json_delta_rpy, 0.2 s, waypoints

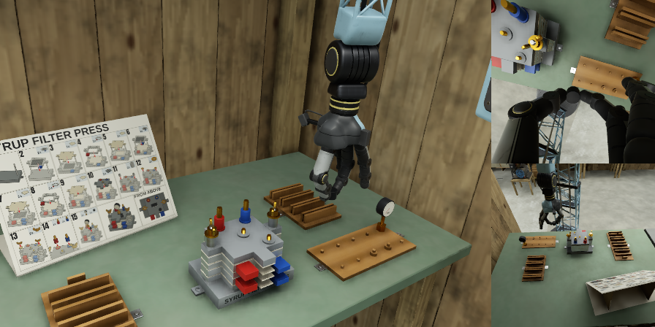R 571 201 1066, 0 0 -100, 59 -81 0, 20, tips 0 -23 175, 30 95 176, 0 20 177, -30 94 176. Base. Camera -208 553 1481, 90 -18 -40, -17 -98 6

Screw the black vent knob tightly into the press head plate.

{"arm": {"position": {"x": -22.0, "y": 60.1, "z": -0.2}, "rotation": {"roll": 0.0, "pitch": 0.0, "yaw": -3.0}, "grip": 0.03, "thumb": {"thumb_x": 0.0, "thumb_y": 20.0, "thumb_z": -8.0}, "index": {"index_x": 0.0, "index_y": -0.1, "index_z": 0.0}, "middle": {"middle_x": 0.0, "middle_y": -31.0, "middle_z": -14.0}, "ring": {"ring_x": 0.0, "ring_y": 0.5, "ring_z": -0.8}}, "base": {"forward": -0.1, "left": 0.0, "turn_left": 0.0}}
